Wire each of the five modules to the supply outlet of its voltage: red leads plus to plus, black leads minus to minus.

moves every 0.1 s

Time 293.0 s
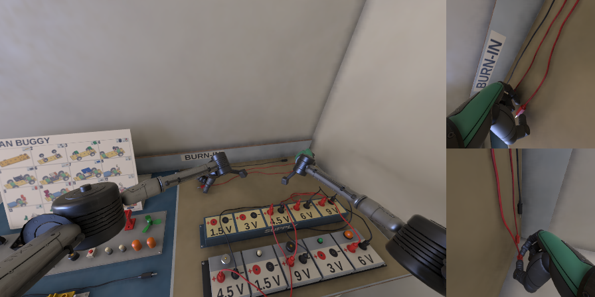C536 R602633391579559517479500598001t517534607i519557608m506545563r490543555l478542550e591582280 L479640364462591481519487403012t517472606i517434607m507456574r490460566l479460559e440575292 E500531

hold
Lt500497501i500502501
Lt500495500i500505500
Li501505500
L500501499i501505500
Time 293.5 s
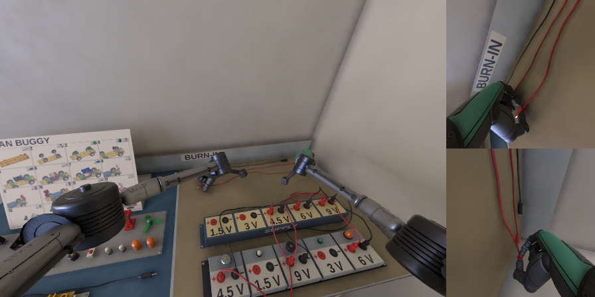C536 R601633391579559517479500598001t517534607i519557608m506545563r490543555l478542550e591582280 L479640364462591481519487403006t517468606i518437608m507456574r490460566l479460559e440575292 E500531

Li501505500
Lt500499500i501505500
Lt500498500i500505500
Lt500497500i500505500
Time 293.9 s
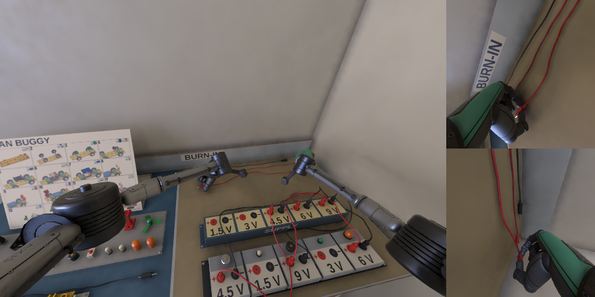C536 R601633391579559517479500598001t517534607i519557608m506545563r490543555l478542550e591582280 L479640364462591481519487403002t517466606i518442608m507456574r490460566l479460559e440575292 E500531

Lt500501500i500501500
Lt501499499i501503498r500500499l500500499
L499501499t501497498i501504497m500500497r500500497l500500497
Li501503498
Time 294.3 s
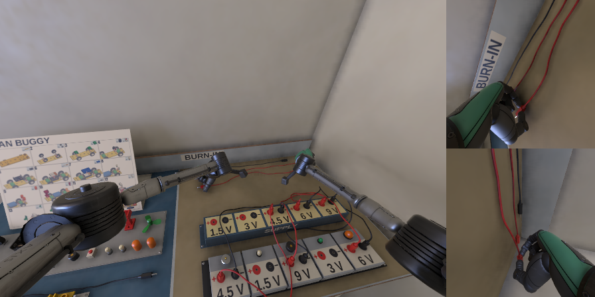C536 R601633391579559517479500598001t517534607i519557608m506545563r490543555l478542550e591582280 L479640363462591480519487403002t518466606i519443607m507456572r491460564l479460557e440575292 E500531

Rt501510495i502489493 Lt500495498i500504498m500500497r500500497l500500498
Li500505498m500500497r500500497l500500498
Lt501494497m500500497l500500498
Li501506498m500500497r500500497l500499498
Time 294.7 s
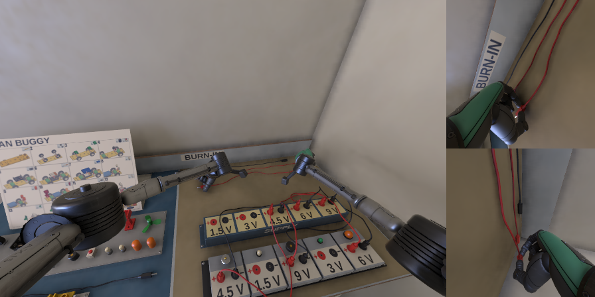C536 R601633391579559517479500598001t517534607i518557608m506545563r490543555l478542550e591582280 L479640363462591480519487403002t518466606i518443607m507456569r491460561l479460555e440575292 E500531

L500500500500500501500m500500497r500500497l500499498
L500500500500501507500t500493497m500500497l500499498
L501500500499502514500i501507496m500500497r499499498l500499498
L502500500499502518500t501492496m500499498l500499498
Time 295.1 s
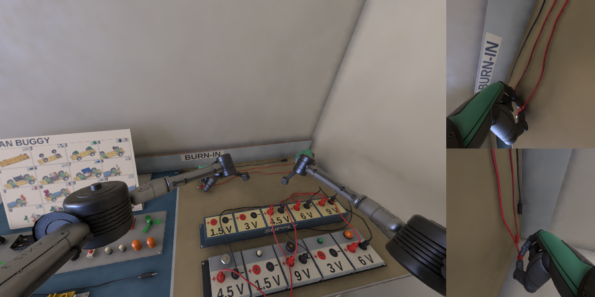C536 R602633391579559517479500598001t517534607i519557608m506545563r490543555l478542550e591582280 L479640363454587480519488403001t517466606i518443608m507456565r490460558l478459552e444574293 E500531

L502500501500502519500m500499498
L502500501501502519500t501493496i501506497r500499499
L502500500502502519500t501492496i501507497
L502500500504501520500r500498499
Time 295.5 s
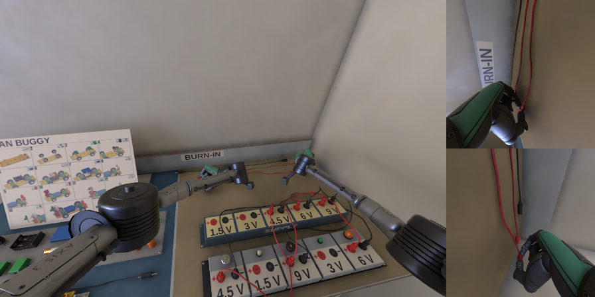C536 R601633391579559517479500598001t517534607i519557608m506545563r490543555l478542550e591582280 L478640364430569482519494402002t517466606i518443608m507455563r490459557l478458551e458574292 E500531

L502500501505501519500
L501500500503501512500
hold
Lt501494497i501506497
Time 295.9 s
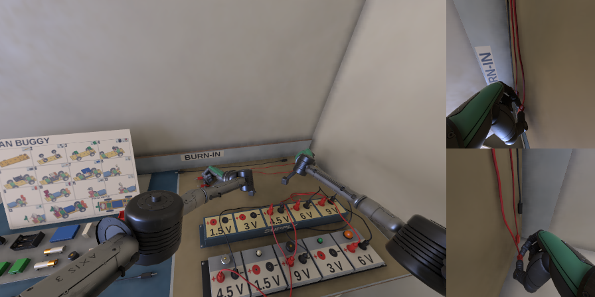C536 R601633391579559517479500598001t517534607i519557608m506545563r490543555l478542550e591582280 L478640364421559484519500402001t517466606i518443608m507455563r490457556l478458551e470575288 E500531

Lt501496498i501504498
L500500500t501497499i501503499m500500501
Lt501496498i501504498r500500501l501501501
L501498500t501492496i501507496m500500502
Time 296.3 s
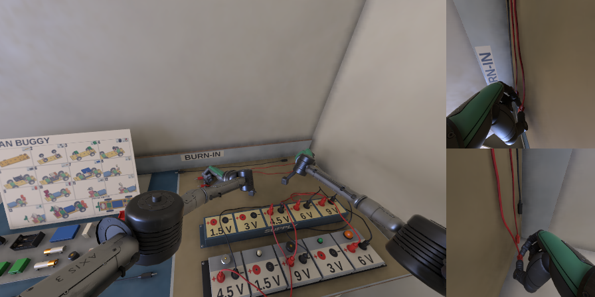C536 R601633391579559517479500598001t517534607i519557608m506545563r490543555l478542550e591582280 L478640364421559484519500402001t517466606i519443608m507455564r490458557l479459552e471575288 E500531

L501496500t502490495i502510494m500500501
L501493500m500500499r500500499l500499500
L501490500t501489495r500499499l500499499
L502487500
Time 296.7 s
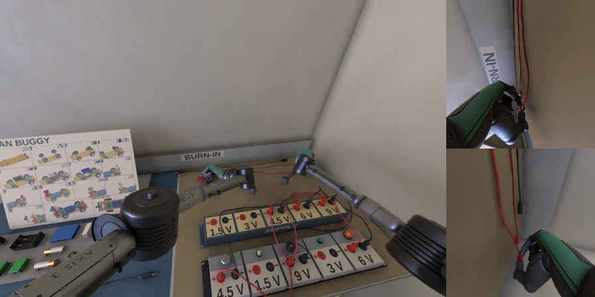C536 R601633391579559517479500598001t517534607i519557608m506545563r490543555l478542550e591582280 L479637364421559485519500402001t518465606i521443608m507455563r490457556l478458551e469574289 E500531

L503485500i500510494
L502489500
L500495500
hold
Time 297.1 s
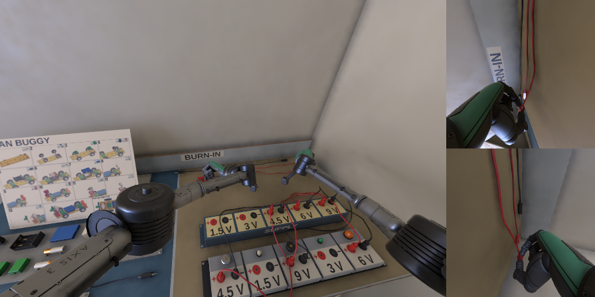C536 R602633391579559517479500598001t517534607i519557608m506545563r490543555l478542550e591582280 L479633364421559484519500402001t517466606i518443608m507455563r490457556l478458551e467573290 E500531

hold
R498496500t501512494i502487492 L502495500t502487493i502511493
R496492499i503487491 L504491500i502512493
R494487498t501513494 L505488501
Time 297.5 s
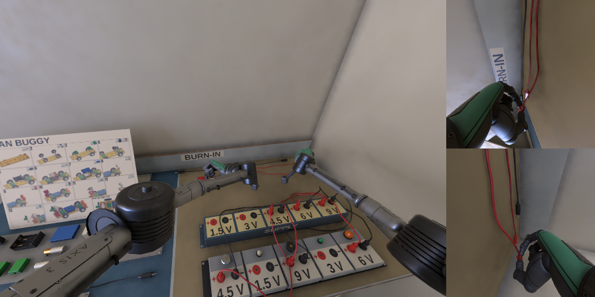C536 R601632391579559517479500598001t517534607i521556608m506545563r490543555l478542550e591582280 L480631364421559485519500402001t517465606i520443608m507455563r490457556l478458551e467572291 E500531

R493485497500501501500t502513493 L505486501499501499500
R489479496501502504500i503487491 L505480501498502495500t502487492i497512492
R485474494503503508500 L504475501497503492500
R479468490504505511500 L502469500495505489500t504485491i498513491
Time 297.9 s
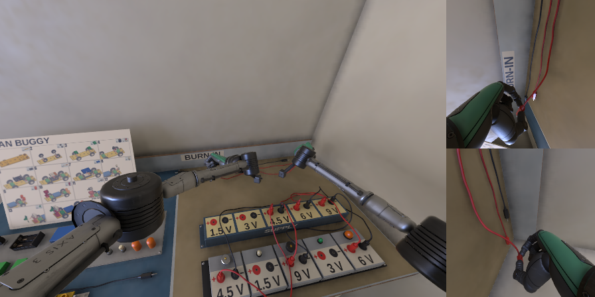C536 R596623389575564516483496598001t518534607i519556608m506545563r490543555l478542550e594581279 L483623365425565486515496401001t517466606i519443608m507455563r490457556l478458551e461569293 E500531

R475465486504506513500t501515492i503486490 L500467499494506487500t503485492i501513492r499500499
R471463482504506514500t502518490i504484488 L496464499494506485500e458483510
R469463480504507514500t502520488i504481486e508496497 L493463499493507484500t503482489i504515490
R467463479504507514500t503523486i505479484 L492463498493507485500t503479487i504518488
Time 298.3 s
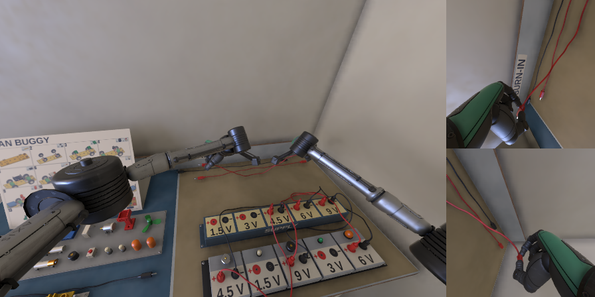C536 R583608381562577514493488599001t518534607i519556608m506545563r490543555l478542550e598579276 L482608364439578487503485401001t518466607i518443608m507455563r489457556l478458551e445562297 E500531

R466462479504507514500t503525483i505478481 L491463498493507485500t504477485i505520486
R466464478503507514500t504527481i506476479 L491464498493506486500t504475482i506522483
R466464478503507514500 L491464499494506486500t503477484i505520485m500499499
R467464478504506514500 L492465499494506486500t503475482i506522483
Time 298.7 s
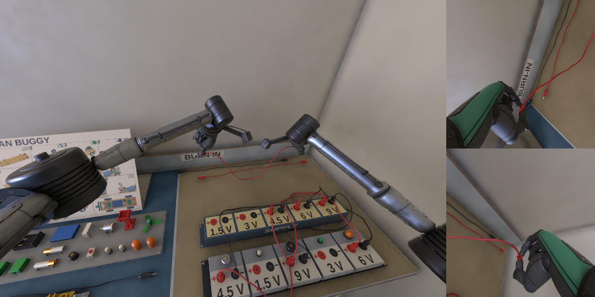C536 R569594372547587514505482598001t518534607i519556608m506545563r490543555l478542550e598579277 L479594364454588485490478403001t519466607i518444608m507455563r489457556l478458551e432558297 E500531

R467465479504506514500 L491465499493506485500t502478486i505519487l500500499
R470467480504507514500 L492467499493506485500t501482489i503515490m500500498r500499498l500499499
R472470482503507514500 L493470499494507486500t500486492i502512493m500500499r500499499
R477475485503506513500 L494476499494506486500
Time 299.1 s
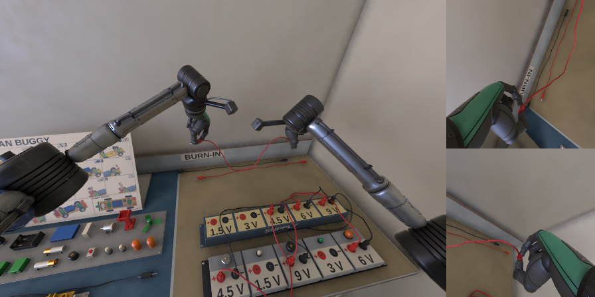C536 R557581364530594515517479596001t518534607i519556608m506545563r490543555l478542550e594580279 L476581363471594481476474407001t518465607i525444608m507454561r490456555l478457550e425555295 E500531

R481479488503506512500e492499506 L495480499494506487500i499512492m500500501l500501500e488494497
R486485491503505511500t503526482i506477481 L497485499495505488500
R490489493503504509500t502522486i505480485m500501499 L497488500496504490500
R494495496502503506500t502518489i504483488m500501498r499501498l500501499 L499495500497503494500t505487493i497512492r500500501l501500501
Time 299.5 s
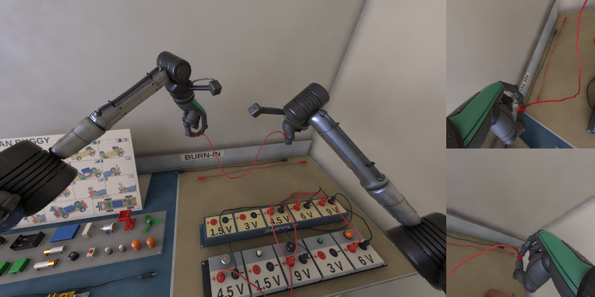C536 R551576361518597518526478594002t518534607i519556608m506545562r490543555l478542550e592580281 L475575363485596477465473410000t516464606i523444608m507454562r490456555l477458550e421554294 E500531

R498497499t501513492i503487491r499501499l500500499 L499498500
hold
Rm500500501r500500501l500499501
Li502512493
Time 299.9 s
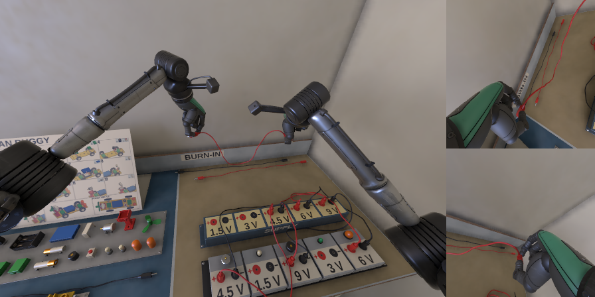C536 R551575361517597518527478594002t518534607i519556608m506546562r490544555l478542550e591580281 L475575363485596476464472411001t519465607i519443608m507454562r490456556l478458551e421554294 E500531

hold
B497499500
Lt502487492i498513491 B489495500
B476489500
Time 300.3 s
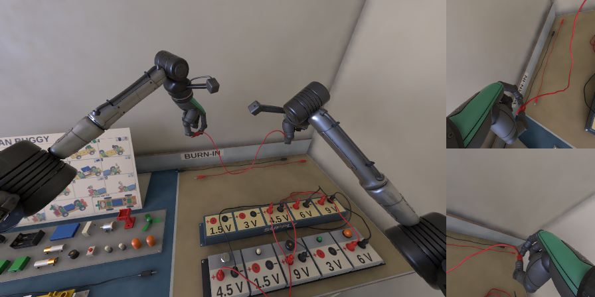C537 R551576360517597517527478594002t518534607i519556608m506546562r490544556l477542550e591580280 L475576362485596476464472411001t518465607i523444609m507454562r490456556l478458551e422553293 E500531

B464483499
B455478499
B449475499
B446474499
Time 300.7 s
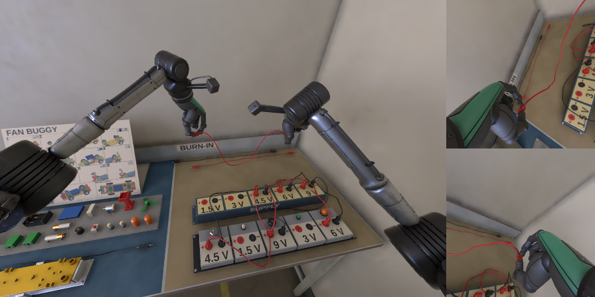C536 R551575361517597518527478594002t518534607i519556608m506546562r490544556l477542550e589580284 L475575363485596476464473411001t518465607i522443609m507454562r490456556l478458551e420554297 E500531

B448476499
B453478499
B461482500
B471486500
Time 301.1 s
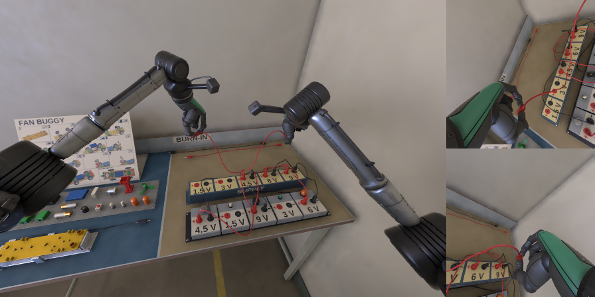C536 R551575361517597518527478594002t518534607i519556608m506546562r490544556l477542550e591580282 L475575363485596477464473411001t518465607i522443609m507454562r490456556l478458551e421554295 E500531

B484492500
hold
Lt503487492
hold
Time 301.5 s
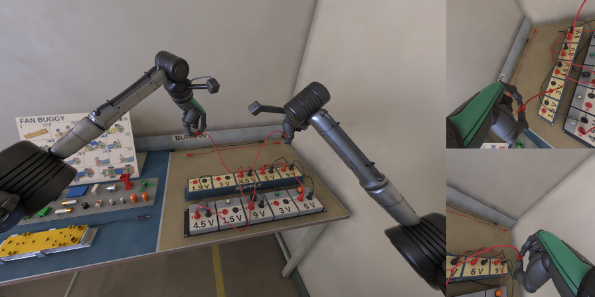C536 R551575361517597518527478594002t518534607i519556608m506546562r490544556l477542550e591580281 L475575363485596477464473411001t519465606i522444608m507454562r490456556l478458551e421554294 E500531

hold
hold
hold
hold
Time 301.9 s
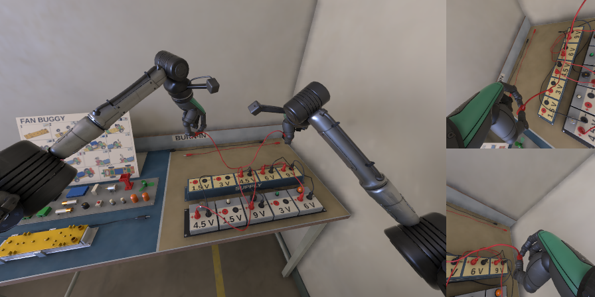C536 R551575361517597518527478594002t518534607i519556608m506546562r490544556l477542550e591580282 L475575363485596477464473411001t519465606i522444608m507454562r490456556l478458551e421554295 E500531

hold
Lt504486492
hold
hold
